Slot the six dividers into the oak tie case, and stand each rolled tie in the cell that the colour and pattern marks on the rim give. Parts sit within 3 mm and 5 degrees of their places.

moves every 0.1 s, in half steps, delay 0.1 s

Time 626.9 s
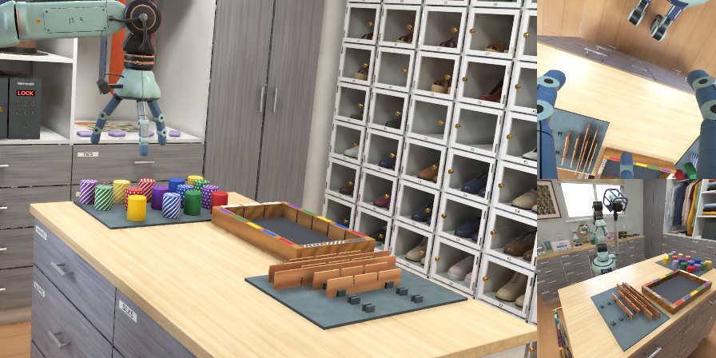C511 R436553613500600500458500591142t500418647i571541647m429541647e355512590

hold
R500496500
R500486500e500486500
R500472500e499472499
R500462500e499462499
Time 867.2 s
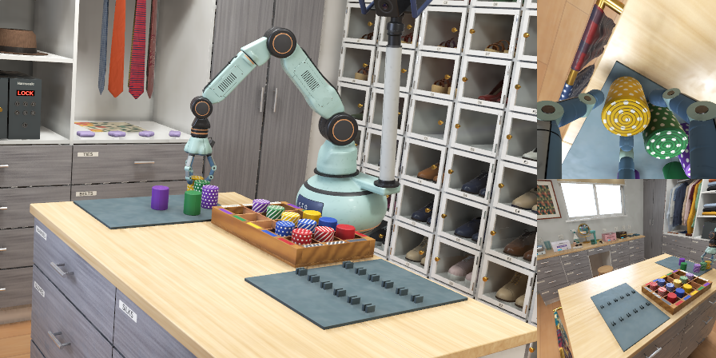C511 R445623860500600500558500419056t500464647i531518647m469518647e506500872

Rt500506500i495497500m505497500
Rt500501500i498499500m501499500
Rt500510497i489494496m512492496
Rt500519493i478487490m523486489
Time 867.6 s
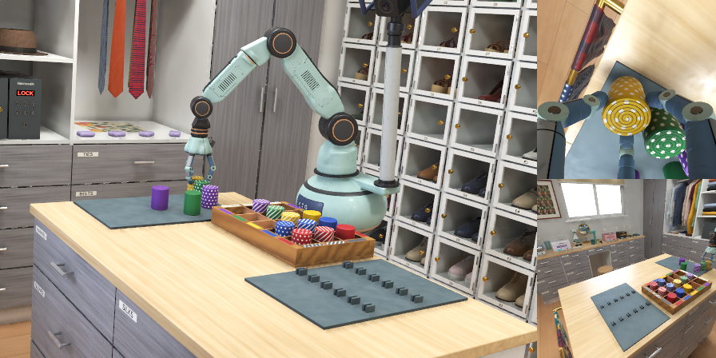C511 R445623860500600500558500419051t500467648i529517647m471517648e506500872

Rt500526488i470483483m532482482
Rt500525489i471483484m531482483
hold
Rt500523490
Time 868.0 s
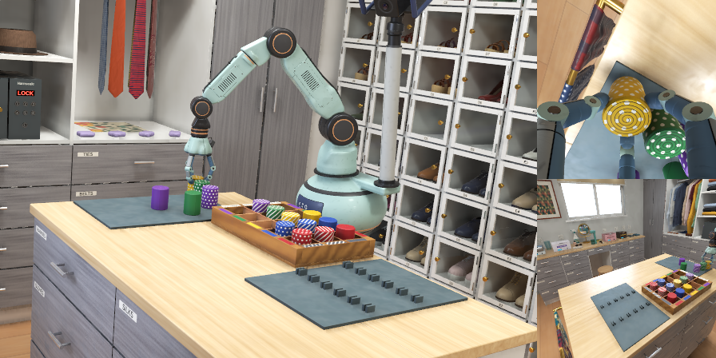C511 R445623860500600500558500419047t500469646i527516646m472517647e506500872

hold
R500496500
R500474500
R500446500
R500420500
R501408496
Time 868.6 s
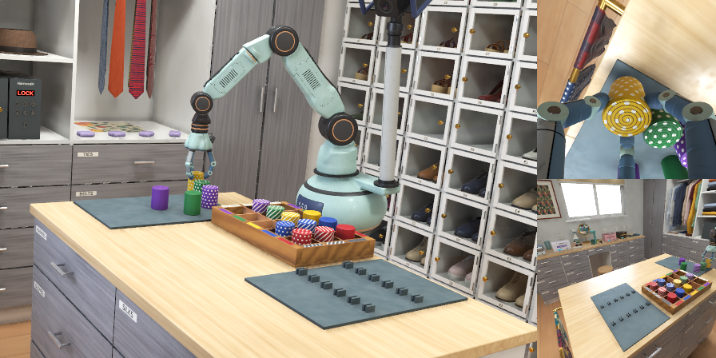C511 R445617860500600500558500419047t500469646i527516646m472517647e509498873

R516424474
R532450448
R544474426
R550492416
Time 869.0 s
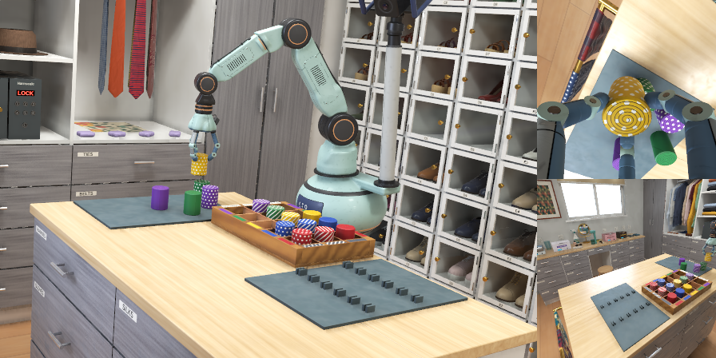C511 R448601854500600500558500419047t500469646i527516646m472517647e518491873

R553500410
R553500410
R554502411i470484485m530481484
R553502413
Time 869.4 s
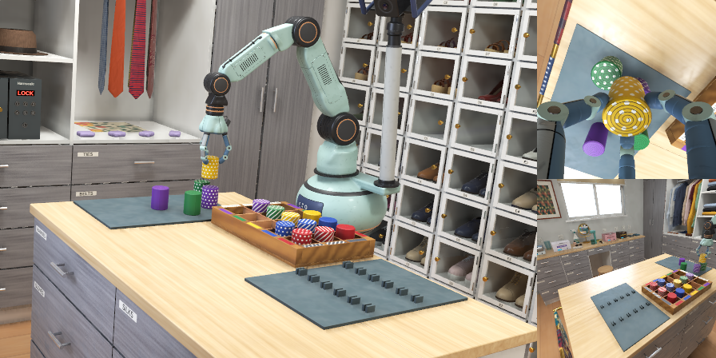C511 R460600835500600501558501419047t500469646i527516646m472517647e524489867

R550500413
R553500410
R553500413
R554500411
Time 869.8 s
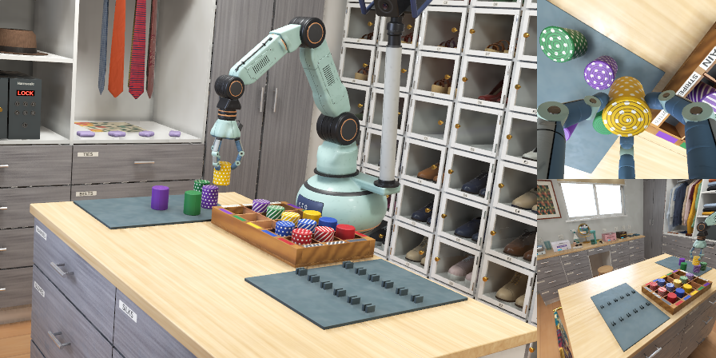C511 R471600815500600501558501419047t500469646i527516646m472517647e528490860

R552498412
R553500410
R552500412
R552500412
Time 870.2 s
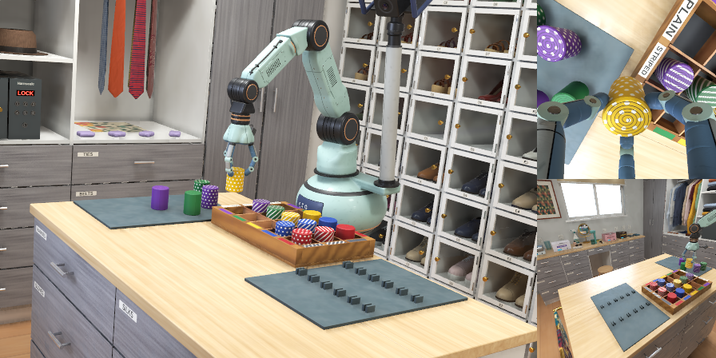C511 R483600795500600501558501419047t500469646i527516646m472517647e531492852

R553500410
R554500411
R553500413
R553500413
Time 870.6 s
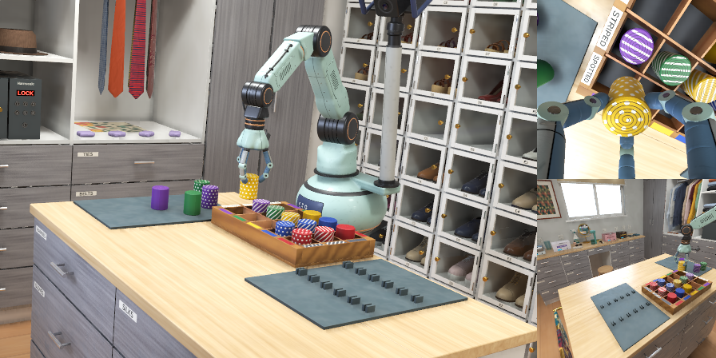C511 R495600776500600501558501419047t500469646i527516646m472517647e533497842

R552500412
R550504413
R544514429
R533524446
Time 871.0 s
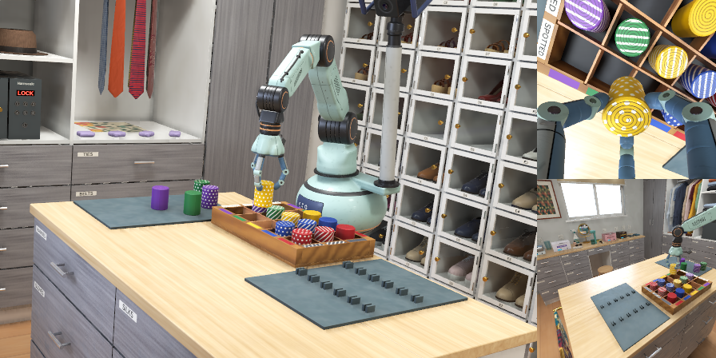C511 R506600756500600501558500418047t500469646i527516646m472517647e536504830

R517534470
R505536491
R500522500
hold
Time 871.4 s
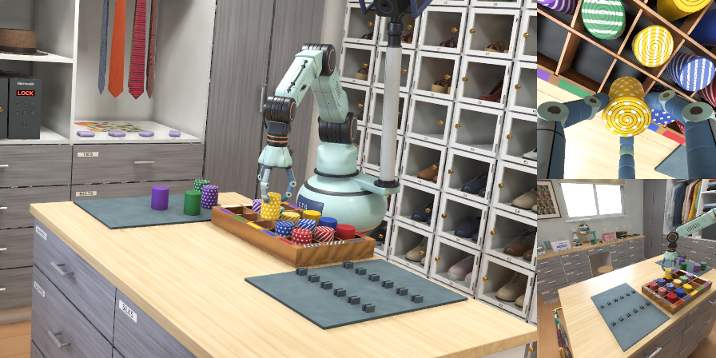C511 R511607749500600500558500419047t500469646i527516646m472517647e537510824

hold
hold
R500524500
R500548500500500503500
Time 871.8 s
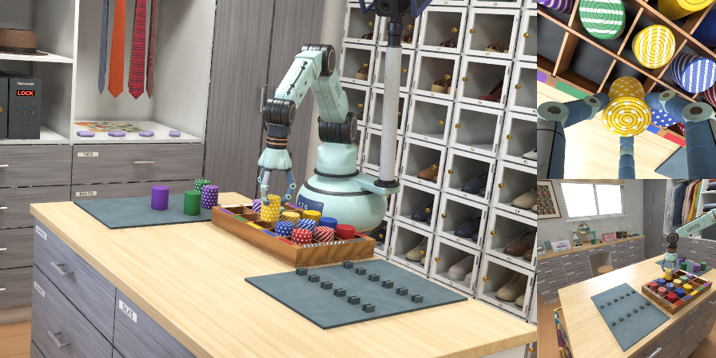C511 R511608749500600500558500419047t500469646i527516646m472517647e537511824

R499558501
R500554500
R500540500
R501526501t500518493i477488490m523486489
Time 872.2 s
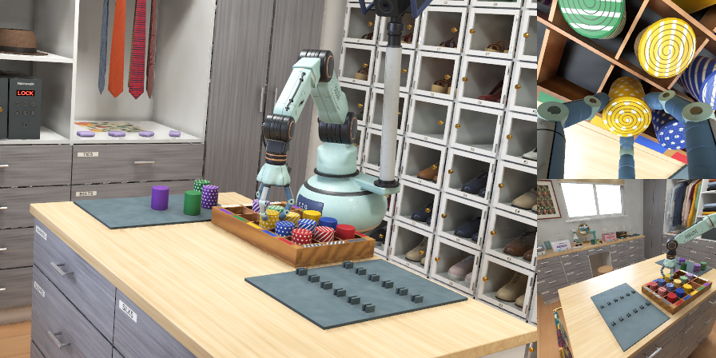C511 R511621749499600500558501419047t500469646i527516646m472517647e536515820

R501512501t500506498i492496497m508495497
Rt500499500i501500500m499500500
R500502500t500497500i503501500m498502500
Rt500495500i504502500m497502500
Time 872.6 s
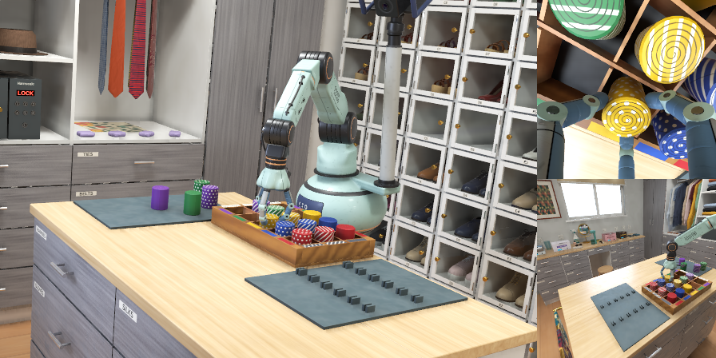C511 R511622749499600500558500419050t500468647i528517646m470517647e536516820

Rt500493500i506503500m495503500
Rm496502500
Rt500497500i503501500m498501500
hold
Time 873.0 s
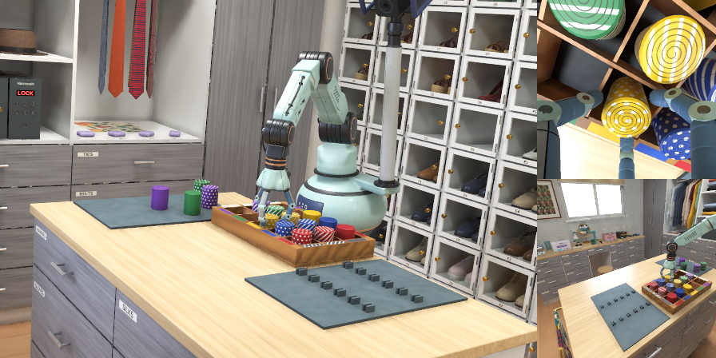C511 R511623749499600500558501419062t500461647i534519646m466520647e536516820

hold
R500472500i501501500m499500500
R496446504
R484436526500502500500
R471446549500504500500
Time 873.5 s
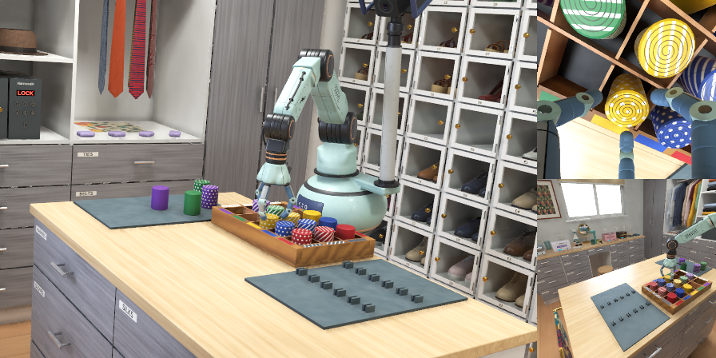C511 R511617749499600500558501419063t500461647i535520646m466520647e537513822

R458468570500506500500
R447490584501506499500
R444498590501506499500
R444500590500508500500
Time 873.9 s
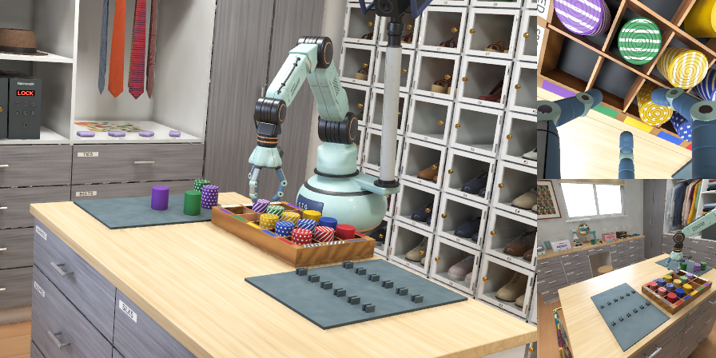C511 R502609763499600500555500416064t500461647i535520646m465520647e534504832

R444500590500508500500
R444500590501506501500
R444500590501506501500
R446500589501508499500
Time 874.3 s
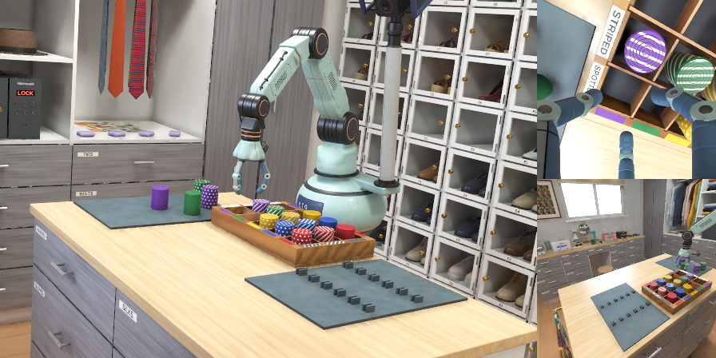C511 R490609784499600499550500414064t500461647i535520646m465520647e530497843

R446500589501508499500
R446500589501506501500
R446498589501506501500
R444500590501508501500
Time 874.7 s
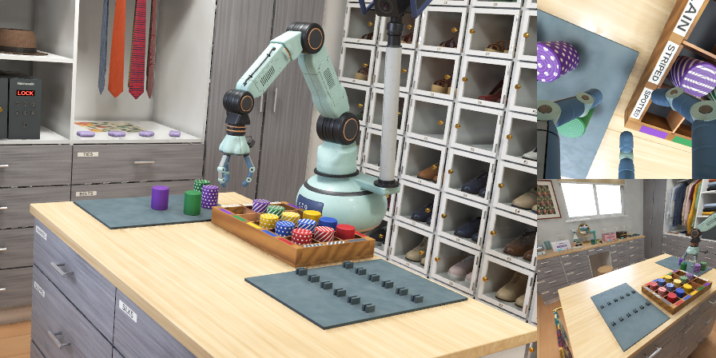C511 R477609804500600499546499411064t500461647i535520646m465520647e526494853

R444500590503508500500
R444500590501506499500
R444500590500506500500
R446500589501506501500
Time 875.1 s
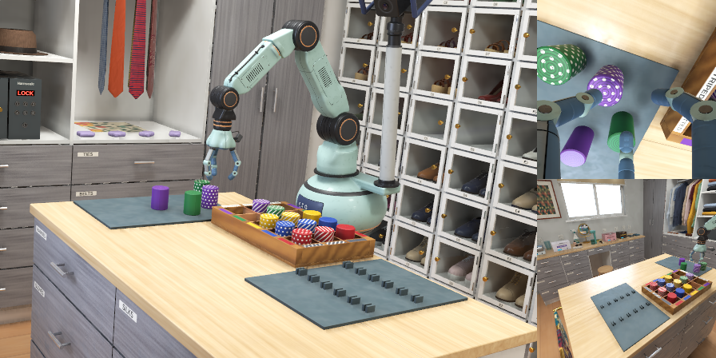C511 R465609824500600500541499409064t500461647i535520646m465520647e522493861

R450504584501508501500
R452512576
R468524549501504501500
R487532523
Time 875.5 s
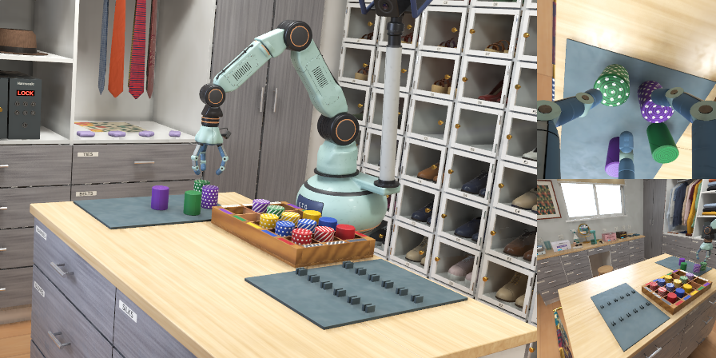C511 R454611842500600499536499407064t500461647i535520646m465520647e517494867

R496522507
hold
R501500499500500500500
hold
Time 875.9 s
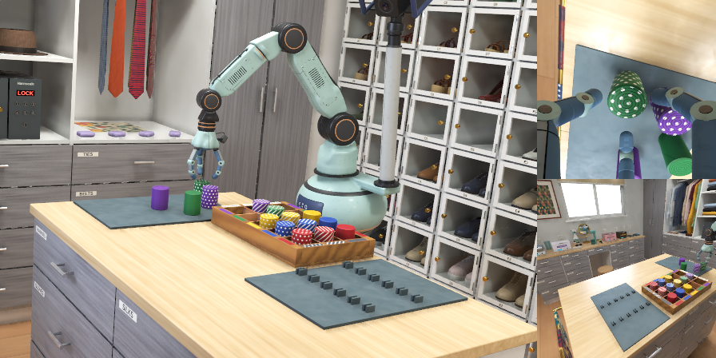C511 R452615845500600500535500406064t500461647i535520646m465520647e514496868

R500504500
R500516500
R500528500
R501534499
R501532499
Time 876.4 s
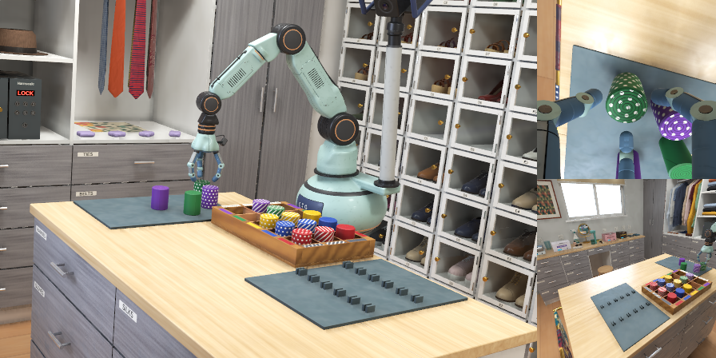C511 R452618845500600500535500406064t500461647i535520646m465520647e512497867

R500520500
hold
hold
Rt500505500i496498500m505497500
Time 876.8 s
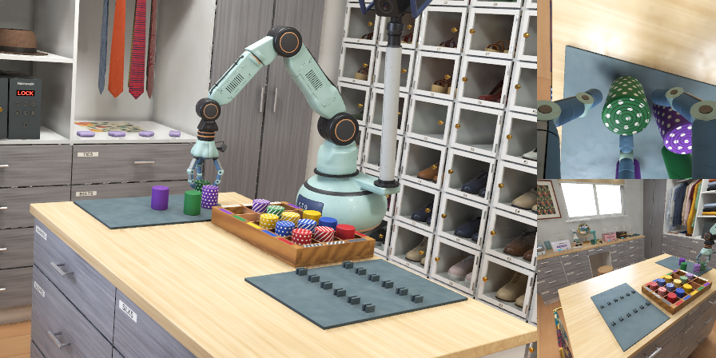C511 R452623845500600500535500406064t500461647i535520646m465520647e510499866

hold
Rt500505500
Rt500505500i496498500m505497500
Rt500505500i496498500m505497500
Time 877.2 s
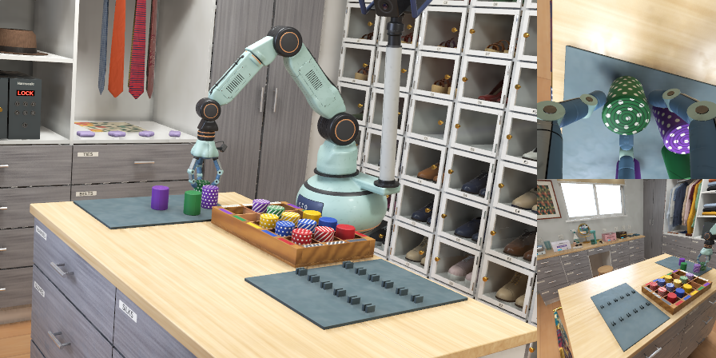C511 R452623845500600500535500406054t500466647i531518646m470517647e510499866

Rt500500501m501500500
Rt500501499i501500500m501499499
Rt500510497i489494497m513492496
Rt500520493i479487491m524486489
Rt500525490i470483485m531482484
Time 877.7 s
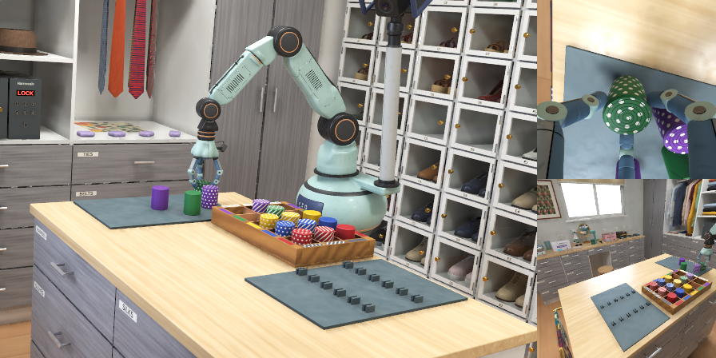C511 R452623845500600500535500406050t500468646i529517646m472517647e510499866

hold
Rm529482484
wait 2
R500474500
R500446500
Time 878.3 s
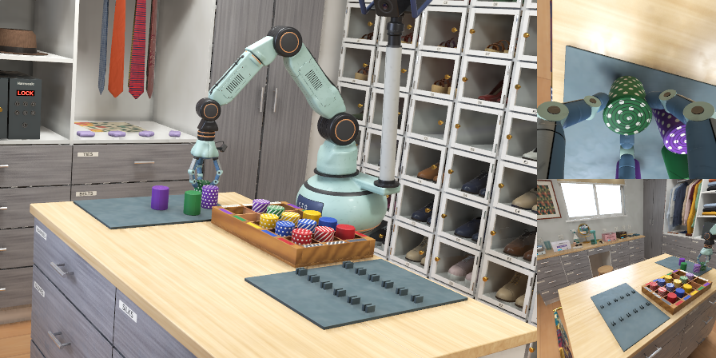C511 R452623845500600500535500406047t500469646i528516646m473517646e510499866

R501422501
R503410497
R514424473
R530448446
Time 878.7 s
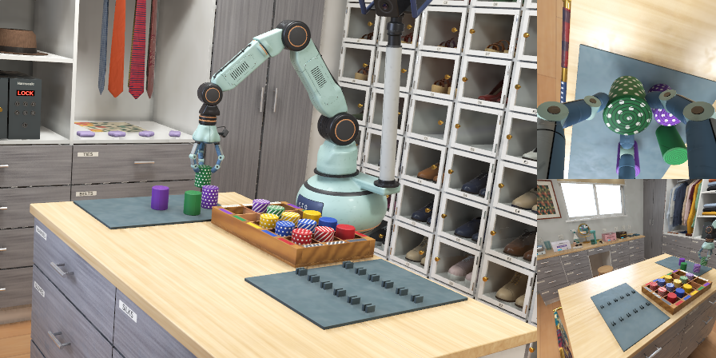C511 R452607845499600500535500406047t500469646i528516646m473516646e518492869

R544476426
R549494417
R550500413
R550500413
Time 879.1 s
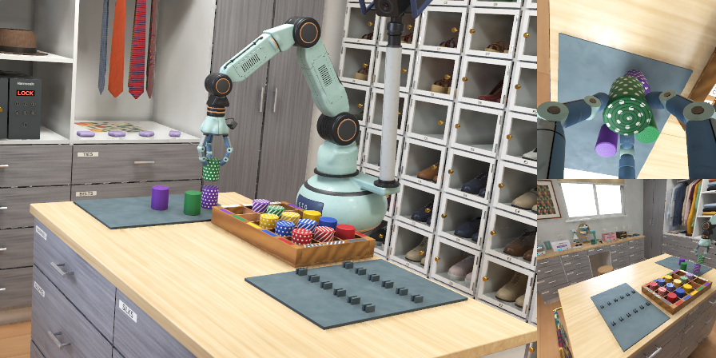C511 R460600832499600500535500406047t500469646i528516646m473516646e524490865

R553500410
R553500413i471485485m529481484
R553500413
R552500412
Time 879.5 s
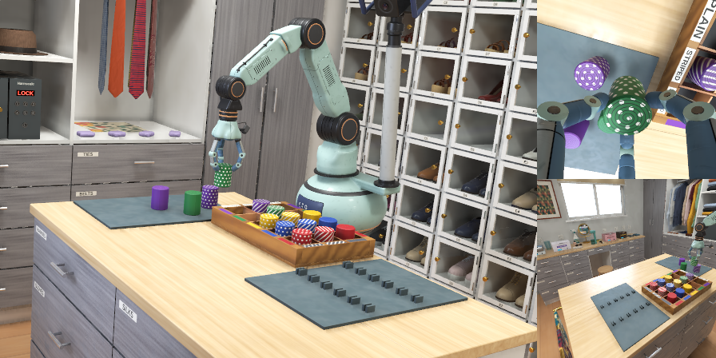C511 R472600811499600500535501406047t500469646i528516646m473516646e528491858

R550500413
R553500413
R553502413
R552500412
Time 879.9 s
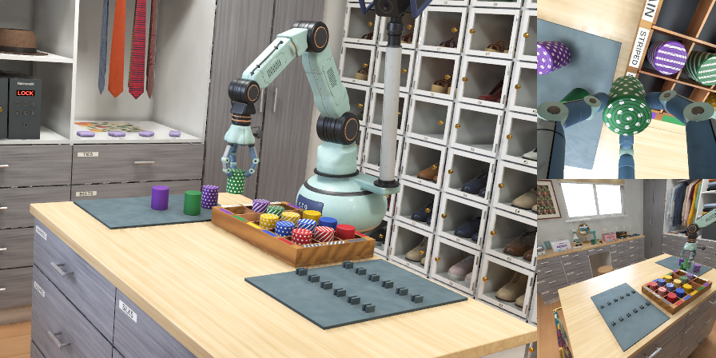C511 R484600791500600500535501406047t500469646i527516646m472516646e530493850

R550500413
R548502416
R541514432
R532526448
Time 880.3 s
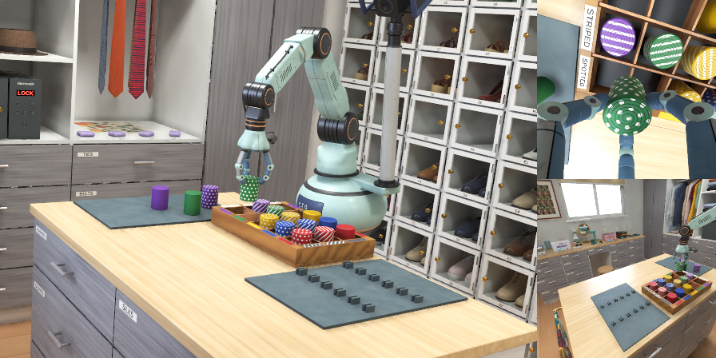C511 R495600772500600500535500406047t500469646i527516646m472516646e533499839

R517534472
R505534491
R500522500
hold
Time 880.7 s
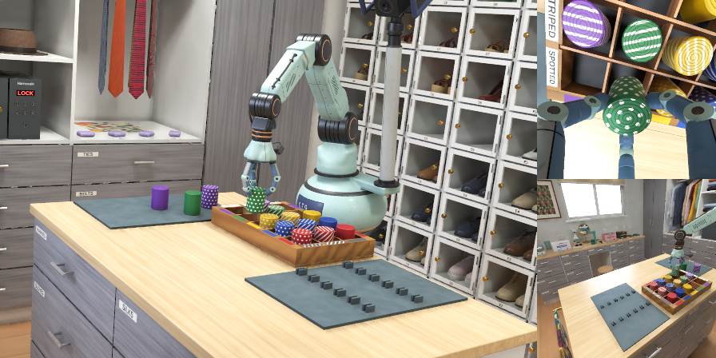C511 R500607764500600500535500406047t500469646i527516646m472516646e533503833

R500500500
hold
R500504500
R500522500501500501500
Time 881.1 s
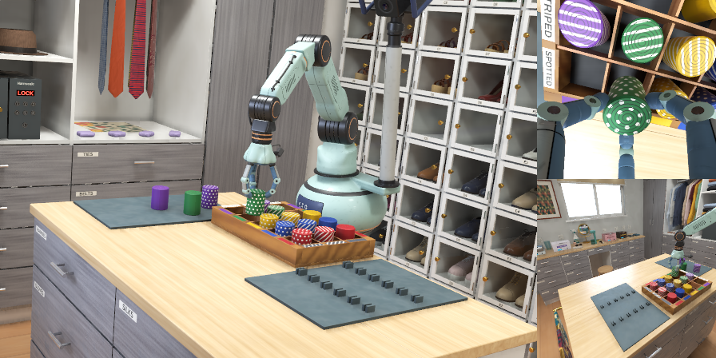C511 R500608765500600500535500406047t500469646i527516646m472516646e533504833

R500542500
R500554500
R499556501
R499540501
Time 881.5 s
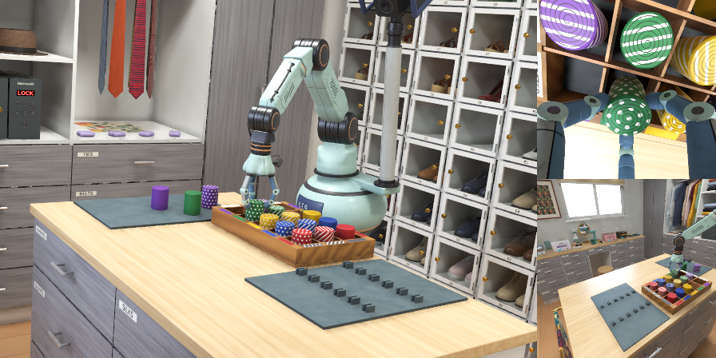C511 R500618765499600501535501406047t500469646i527516646m472516646e532507830

R500524500t500518493i478488490m523486489
Rt500506498i492496498m508495498
R500502500t500499500i501500500m499500500
Rt500497500i503502500m498501500
Rt500495500i504502500m496502500
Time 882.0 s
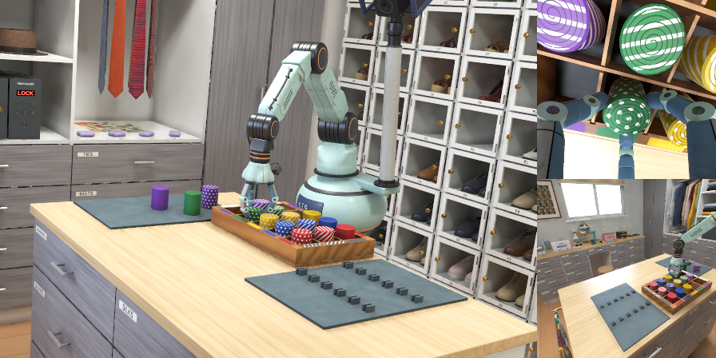C511 R500622765499600500535500406049t500468646i528517646m471516647e531509828

Rt500493500i505503500m495503500
Rt500495500
Ri502501501m498501500
hold
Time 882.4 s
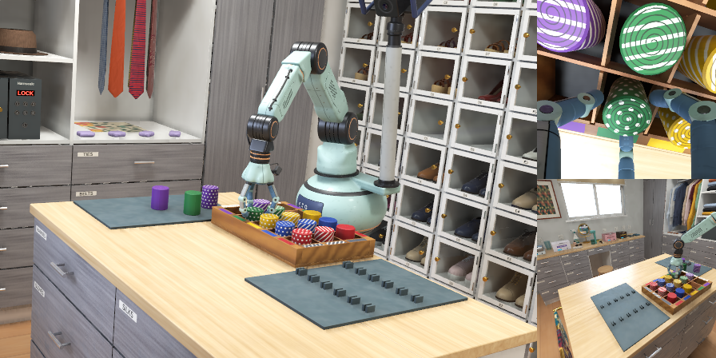C511 R499622765499600500535501406061t500461646i533520646m467519647e531509828

hold
R500474500t500499500i501500500m499501500
R496450502
R479438514500496500500
R459446530500494500500
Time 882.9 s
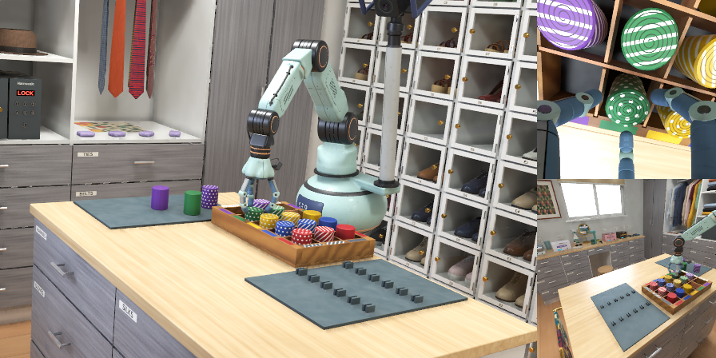C511 R499617765499600500535500406063t500460646i534520647m466520647e531507830

R438466546500492500500
R423488557500488500500
R419500558501488499500
R417502560501488499500
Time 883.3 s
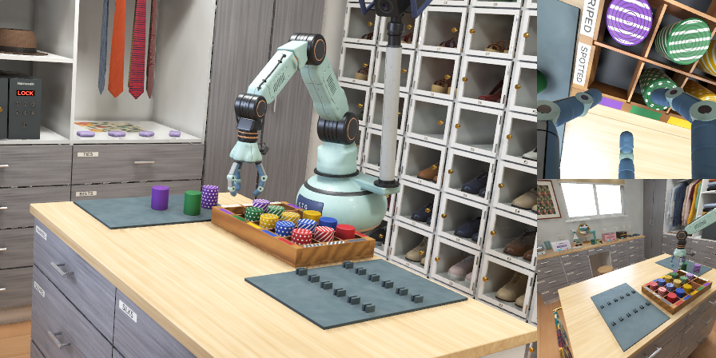C511 R487609774499600500542500409064t500460646i535520647m465520647e528503837

R417502560500488500500
R417500560500488500500
R420500560501488501500
R420502560501488501500
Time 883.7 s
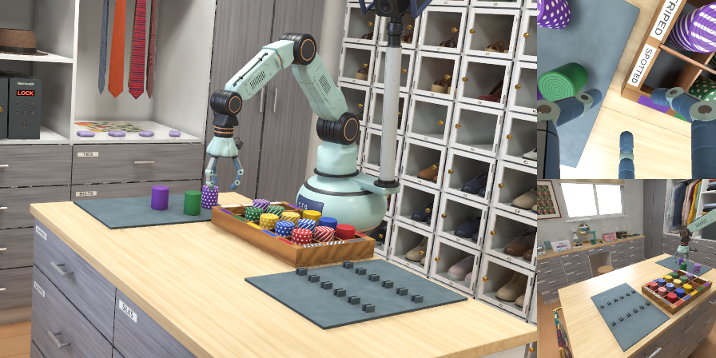C511 R469609787500600500550500413064t500460646i535520647m465520647e520504843

R426506554500488500500
R434512548500490500500
R455524532
R479530514500498503500
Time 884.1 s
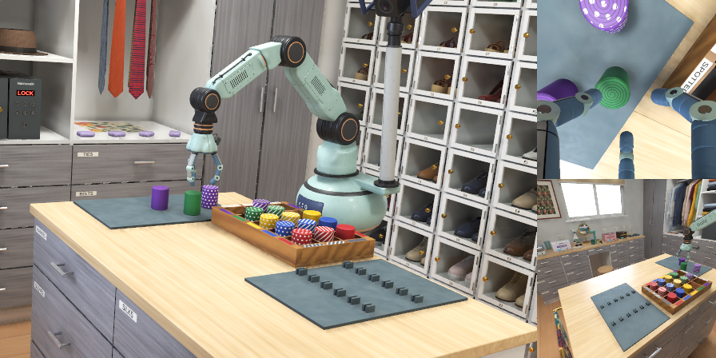C511 R452611800501600500557500418064t500460646i535520647m465520647e512507847

R494522503500498503500
hold
R501500501500500500500
hold
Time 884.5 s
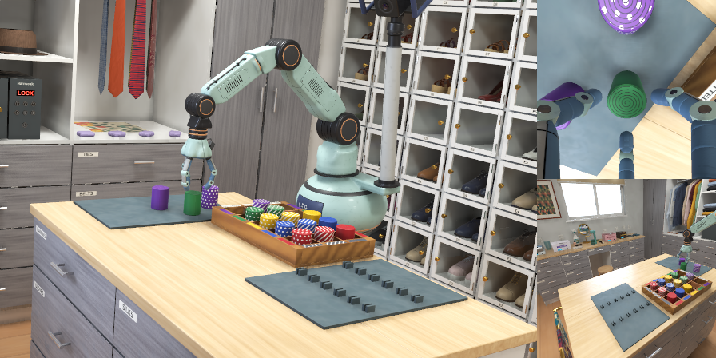C511 R449615801500600500558500419064t500460646i535520647m465520647e509509847

R500502500
R501516499
R501530499
R500534500
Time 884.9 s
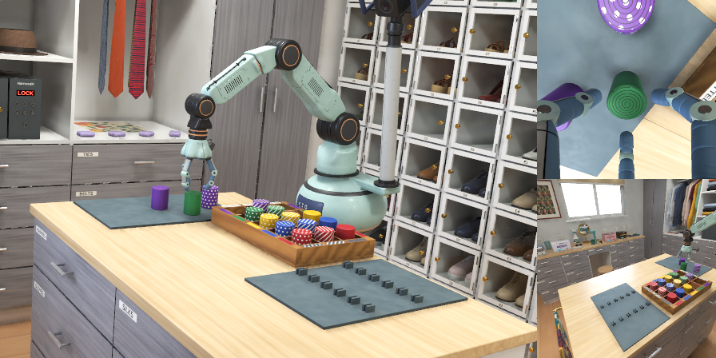C511 R450616801500600500558500419064t500460646i535520647m465520647e509510847

R501532501
R501520501
hold
hold
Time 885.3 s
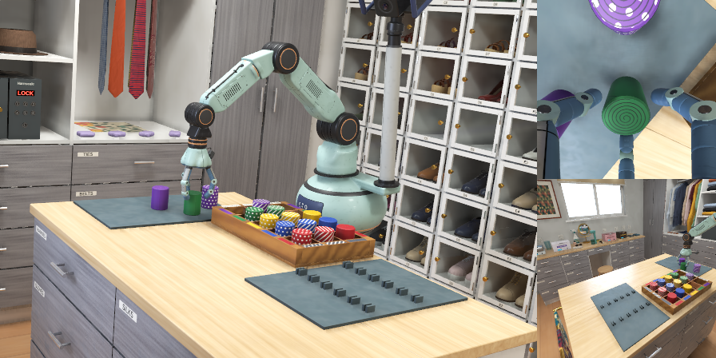C511 R450623802500600500558500419064t500460646i535520647m465520647e507512845

Rt500505500i496498500m504497500
hold
Ri496498500m504497500
Rt500505500i496497500m505498500
Ri496497500m505498500
